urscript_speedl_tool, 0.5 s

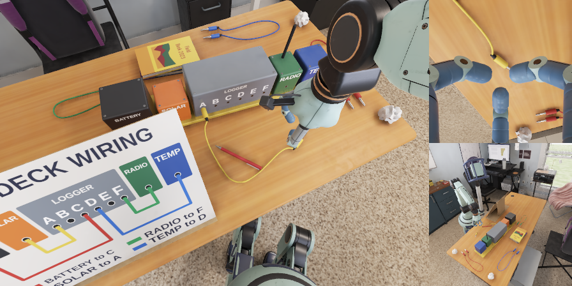R 182 406 217, 2 100 7, 46 -7 88, 21, tips 0 -18 133, 16 9 133, -16 9 132. Base. Head 17 66. Camera 524, 0 92 40, 100 0 0

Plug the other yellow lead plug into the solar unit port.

speedl(in_tool([-0.090, 0.025, 0.003, 0.04, -0.03, 0.39]), a=5)
rq_move(218)
set_thumb([0.000, 0.000, 0.000])
set_index([0.000, 0.000, 0.000])
set_middle([0.000, 0.000, 0.000])
set_base([0.000, 0.000, 0.000])
set_head([0.00, 0.00])
